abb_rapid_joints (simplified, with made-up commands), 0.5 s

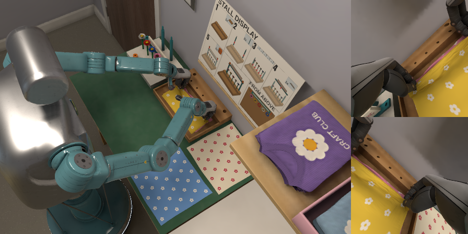R joints 57 6 -50 52 17 -57 39, 656 -98 46, 0 0 -100, 100 1 0, 0, tips 17 41 123, 21 54 124, 4 47 125. L joints 57 6 -51 52 17 -58 41, 654 98 45, 0 0 -100, -100 -1 0, 0, tips 15 -38 124, 21 -47 124, 4 -45 125. Torso joints 314. Base. Camera 101 -702 1399, 28 43 -86, 85 -52 2
T_ROB_R: MoveAbsJ [57.3,5.6,-50.1,51.8,16.7,-57.1,39.2], v10, fine, tool0;
T_ROB_R: g_MoveTo 0.0;
T_ROB_R: Set_thumb [16.6,41.4,122.8];
T_ROB_R: Set_index [20.6,54.3,123.7];
T_ROB_R: Set_middle [3.9,46.6,125.3];
T_ROB_L: MoveAbsJ [57.5,6.0,-51.0,52.3,17.0,-57.8,40.9], v10, fine, tool0;
T_ROB_L: g_MoveTo 0.0;
T_ROB_L: Set_thumb [15.0,-37.7,123.6];
T_ROB_L: Set_index [21.2,-46.8,124.4];
T_ROB_L: Set_middle [3.5,-45.0,124.6];
Set_torso [313.7];
Set_base [0.0,0.0,0.0];

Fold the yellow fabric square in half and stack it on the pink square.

T_ROB_R: MoveAbsJ [57.1,5.7,-50.0,52.1,16.6,-57.2,39.3], v10, fine, tool0;
T_ROB_R: Set_thumb [17.6,53.4,117.8];
T_ROB_R: Set_index [20.6,49.3,121.7];
T_ROB_R: Set_middle [3.9,48.6,123.3];
T_ROB_L: MoveAbsJ [57.5,5.8,-51.1,51.9,16.8,-57.5,40.9], v10, fine, tool0;
T_ROB_L: Set_thumb [17.0,-51.8,117.6];
T_ROB_L: Set_index [20.2,-42.8,121.4];
T_ROB_L: Set_middle [4.6,-49.0,122.6];
